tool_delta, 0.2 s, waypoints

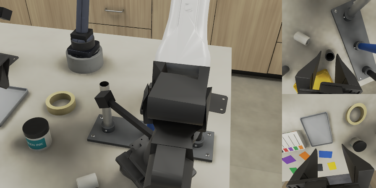R -319 395 539, 1 100 0, 98 -1 -22, 75. L -16 470 383, -20 95 22, 74 0 67, 46. Camera 499, 0 62 78, 100 0 0

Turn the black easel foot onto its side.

R500500500500500500500 L499500505500500500500
